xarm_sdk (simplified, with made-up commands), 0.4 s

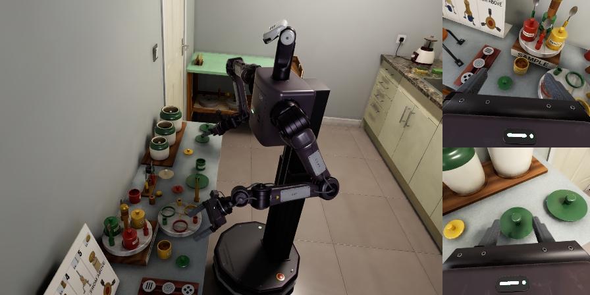R 246 -493 828, 61 -51 -60, -64 -77 0, 61. L 449 336 921, 82 4 -58, 5 -100 0, 110. Base. Camera 588 1168 1832, -21 -81 -55, -98 21 7
right.set_servo_cartesian([245.8, -492.8, 828.3, 179.8, -52.9, -39.6])
right.set_gripper_position(470)
left.set_servo_cartesian([449.3, 335.8, 921.2, 179.7, -54.9, 3.1])
left.set_gripper_position(850)
base.move(0.0, 0.0, 0.0)

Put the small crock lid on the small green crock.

right.set_servo_cartesian([249.2, -495.0, 826.6, 179.9, -52.9, -39.7])
left.set_servo_cartesian([449.2, 335.8, 921.4, 179.8, -54.9, 3.1])
base.move(0.1, 0.2, 0.0)
